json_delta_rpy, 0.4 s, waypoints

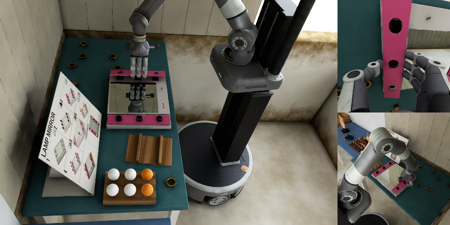R 513 -143 910, 2 20 -98, 13 97 20, 51, tips 0 -38 176, 30 36 178, 0 36 178, -30 36 178. Base. Camera 731 1059 1923, -23 -64 -73, -97 22 11

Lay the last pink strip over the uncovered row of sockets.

{"arm": {"position": {"x": 0.9, "y": 1.6, "z": -2.4}, "rotation": {"roll": -0.1, "pitch": 0.0, "yaw": 0.0}, "grip": 0.24, "thumb": {"thumb_x": 0.0, "thumb_y": 11.0, "thumb_z": -2.7}, "index": {"index_x": 0.0, "index_y": -5.9, "index_z": -1.0}, "middle": {"middle_x": 0.0, "middle_y": -6.3, "middle_z": -1.1}, "ring": {"ring_x": 0.0, "ring_y": -5.9, "ring_z": -1.0}}, "base": {"forward": 0.1, "left": 0.0, "turn_left": 0.0}}
